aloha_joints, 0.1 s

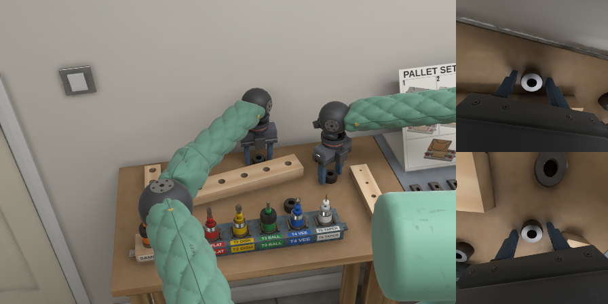R joints 98 44 -113 96 -87 72 -148, 828 -261 17, 0 0 -100, 30 -95 0, 58. L joints 83 5 -91 53 -95 84 -144, 981 -93 16, 0 0 -100, -20 -98 0, 58. Torso joints 616. Base. Camera -167 324 1041, 75 -21 -63, -32 -95 -7
[1.456, 0.089, -1.584, 0.922, -1.654, 1.474, -2.507, 0.53, 1.706, 0.775, -1.969, 1.671, -1.514, 1.251, -2.582, 0.53, 0.616, 0.000, 0.000, 0.000]

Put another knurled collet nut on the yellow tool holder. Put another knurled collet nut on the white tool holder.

[1.456, 0.088, -1.584, 0.919, -1.654, 1.475, -2.509, 0.16, 1.707, 0.772, -1.971, 1.667, -1.512, 1.259, -2.582, 0.17, 0.616, 0.000, 0.000, 0.000]
